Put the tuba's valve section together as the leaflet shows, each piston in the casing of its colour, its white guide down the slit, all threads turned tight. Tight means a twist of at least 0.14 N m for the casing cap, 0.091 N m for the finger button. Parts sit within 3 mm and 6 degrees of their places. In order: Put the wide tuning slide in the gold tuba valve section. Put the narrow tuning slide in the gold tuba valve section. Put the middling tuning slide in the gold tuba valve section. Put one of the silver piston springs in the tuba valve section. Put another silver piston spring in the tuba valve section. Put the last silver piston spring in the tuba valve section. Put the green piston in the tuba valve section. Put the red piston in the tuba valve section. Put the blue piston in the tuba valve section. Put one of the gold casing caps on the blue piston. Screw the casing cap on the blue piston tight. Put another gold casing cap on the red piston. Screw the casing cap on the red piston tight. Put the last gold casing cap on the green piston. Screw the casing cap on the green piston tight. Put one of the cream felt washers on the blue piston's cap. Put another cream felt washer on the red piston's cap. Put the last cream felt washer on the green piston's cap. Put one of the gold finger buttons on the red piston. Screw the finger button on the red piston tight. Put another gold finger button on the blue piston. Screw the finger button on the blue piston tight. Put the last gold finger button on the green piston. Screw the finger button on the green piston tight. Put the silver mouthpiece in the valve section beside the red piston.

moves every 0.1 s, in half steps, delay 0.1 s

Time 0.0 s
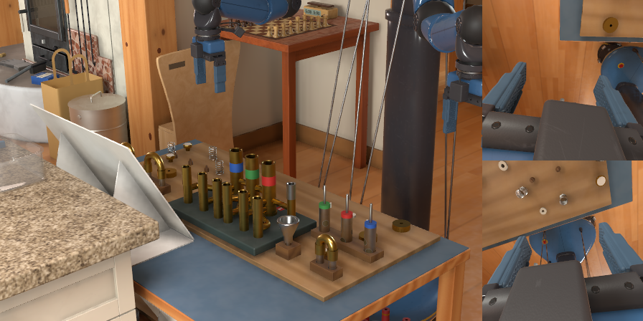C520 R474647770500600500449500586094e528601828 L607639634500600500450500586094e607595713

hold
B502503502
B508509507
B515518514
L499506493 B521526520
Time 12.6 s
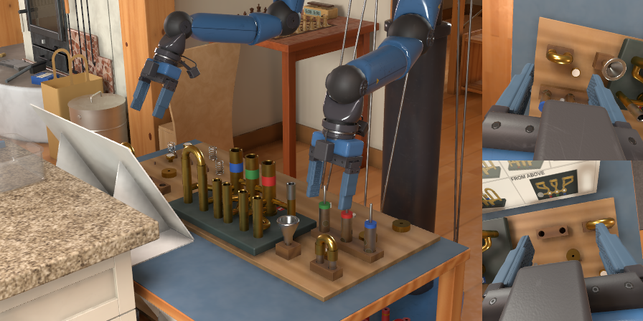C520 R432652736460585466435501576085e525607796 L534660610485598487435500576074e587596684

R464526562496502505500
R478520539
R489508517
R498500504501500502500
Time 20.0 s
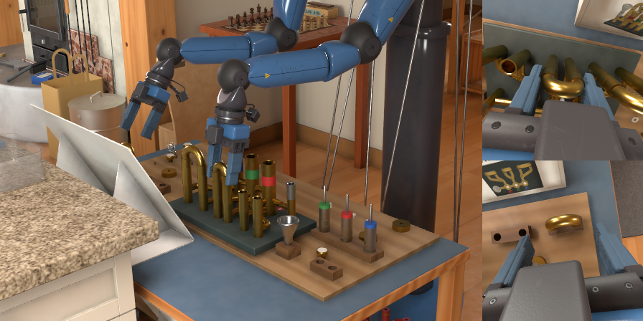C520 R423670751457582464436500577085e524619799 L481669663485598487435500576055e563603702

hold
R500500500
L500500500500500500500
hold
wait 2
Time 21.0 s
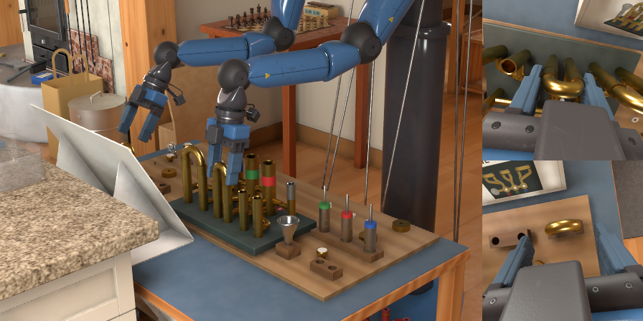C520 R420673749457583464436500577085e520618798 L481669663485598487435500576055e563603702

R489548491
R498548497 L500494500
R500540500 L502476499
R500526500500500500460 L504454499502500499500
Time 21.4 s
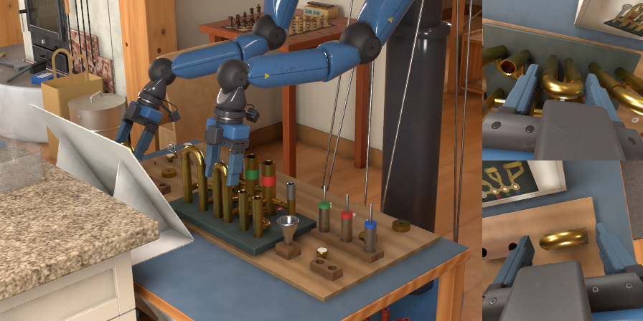C520 R417684746457583464436500577085e515616796 L481669663485598487435500576064e563603702

R501512502500500500460 L516438495
R501504502500500500460 L531430485502500499500
L565446467502500496500
R502498499500500500460 L597466451504500495465
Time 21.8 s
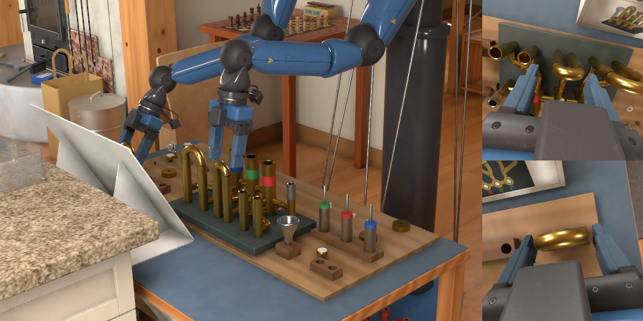C520 R417688747457583464436500577070e514616795 L484656661485598488435500576064e566605702

R503498501500500500490 L616486443506500494500
R502498499500500500490 L617498442504500492500
R500498500500500500490 L617504442504500492500
L617508442506500491500
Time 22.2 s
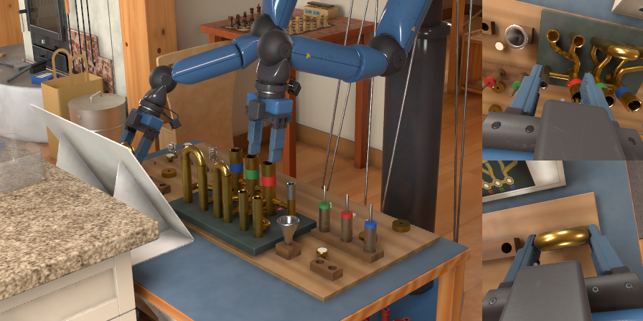C520 R417688747457583464436500577066e514616795 L508652650489599491435500576047e578611700

L617512442506500491500
L616514443506500491500
L616516443504500492500
L617520442504500492500
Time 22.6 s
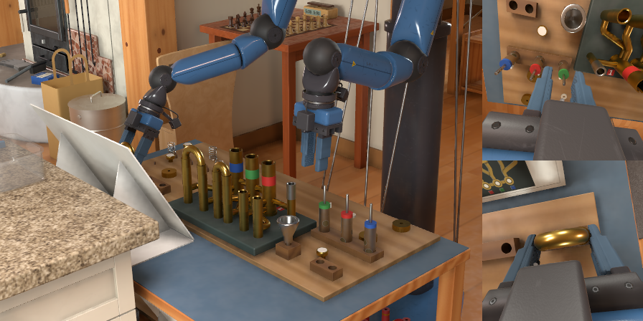C520 R417688747457583464436500577066e514616795 L533654638494600496435499576029e589614697

L614522444504500492500
L607524448503500493500
R500500500 L585522458502500496500
L558518471502500496500
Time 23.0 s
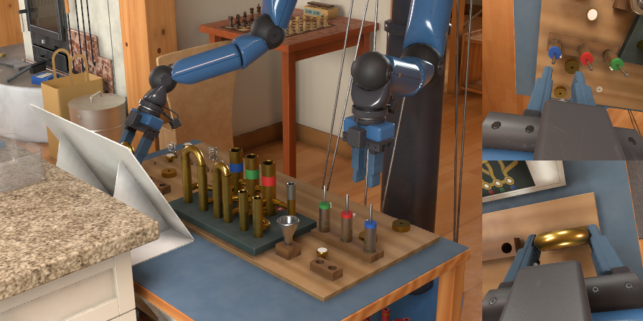C520 R417688747457583464436500577066e514616795 L558658625498600499436500576029e597615694

L529510486
L509504496
hold
hold
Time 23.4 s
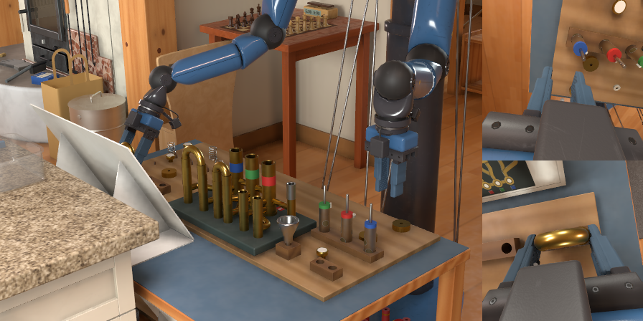C520 R417688747457583464436500577066e514616795 L566661622500600500436500577029e599615693

R503474498
R512448492
R542444465
R575450436
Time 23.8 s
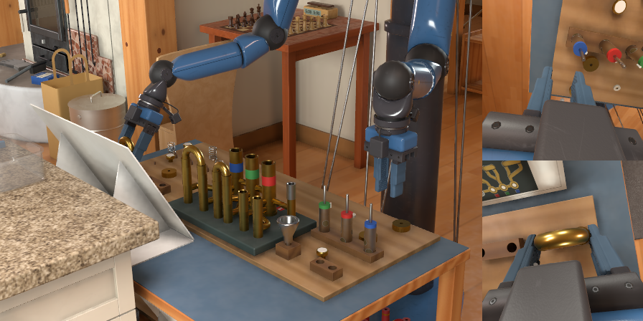C520 R418682746456583464436500577066e517617796 L565661622500600500436500577029e599615693

R589452424
R593454419
R592458418
R593460415
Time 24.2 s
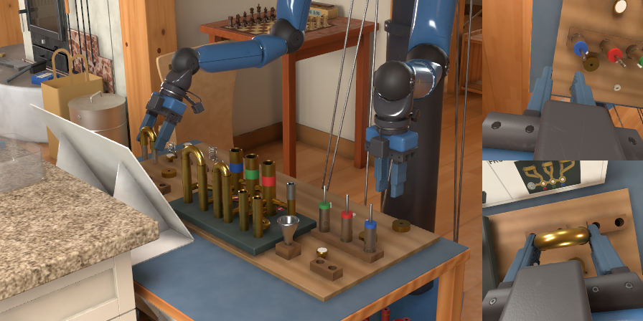C520 R437672730456583464436500577066e528620796 L566661622500600500436500576029e599615693

R590462412
R589464410
R588466408
R587466407
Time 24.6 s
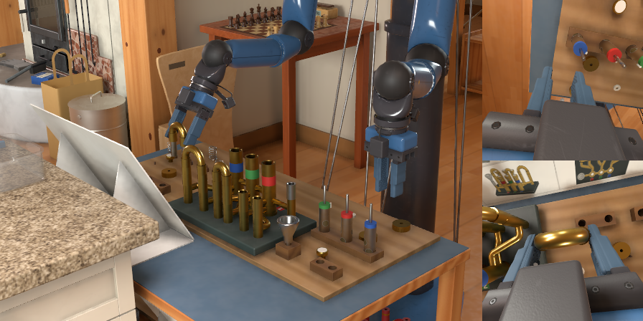C520 R457663712457583464437500577066e533620794 L566661622500600500436500576029e599615693

R586468405
R585470403
R580474399
R578478396
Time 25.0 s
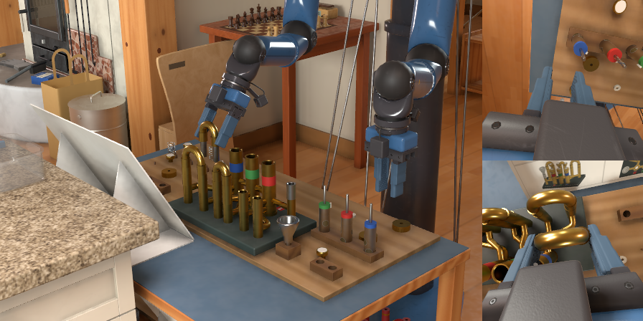C520 R476656691456582464436500577066e534618784 L566661622500600500436500576029e599615693

R573482392
R565488388
R550496383
R535506386
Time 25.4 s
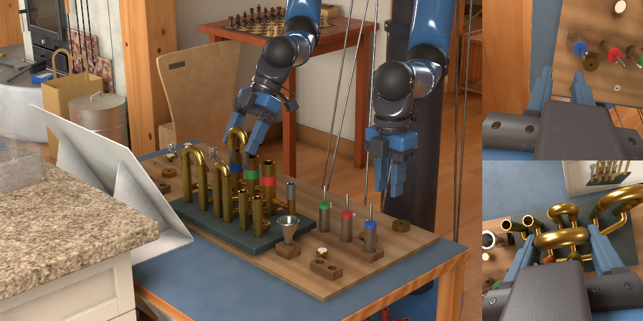C520 R492653666457583464437500577066e535611765 L566661622500600500436500576029e599615693

R516512408
R500514438
R496508469
R497502492
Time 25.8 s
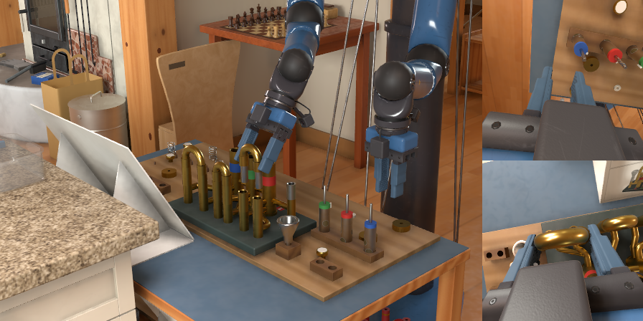C520 R497655646457583464437500577066e535598746 L566661621500600500436500576029e599615693

hold
hold
hold
hold
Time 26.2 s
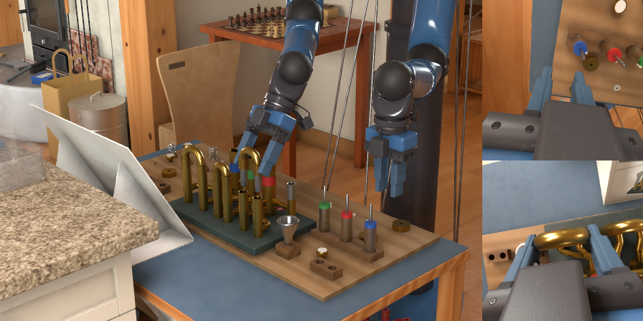C520 R496655645457583464436501577066e534596745 L566661622500600500436500576029e599615693

R497508499
R496514498
R496516498
R499518498500498500500
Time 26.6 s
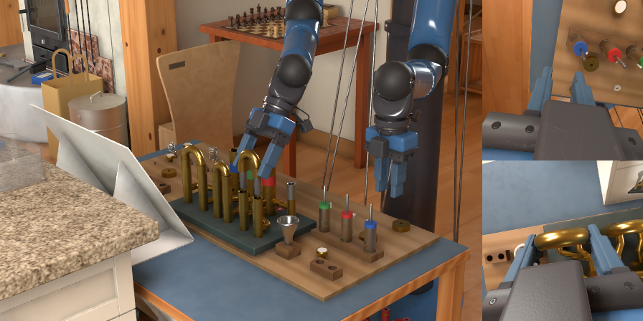C520 R496657645457583464436500577066e534596744 L566661622500600500436500576029e599615693

R500522500
R500526500
R500532500
R500534500
